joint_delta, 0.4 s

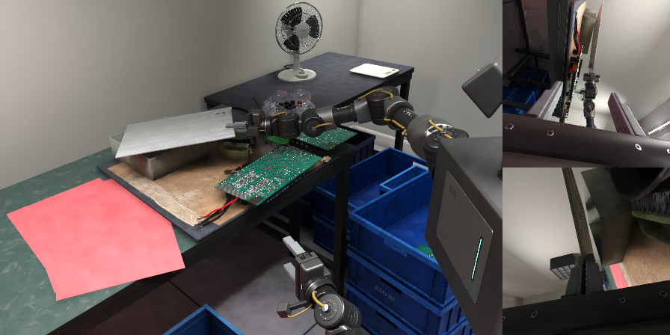R joints 72 85 -87 84 10 -12 1, 633 -721 137, 97 -23 -9, -9 2 -100, 3. L joints 50 22 -80 120 7 -27 -40, 464 -123 66, 42 -91 0, 0 0 100, 70. Torso joints 518. Camera 497 721 772, 4 -87 -48, -100 -2 -6

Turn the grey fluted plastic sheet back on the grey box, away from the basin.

R568440436572504245499498
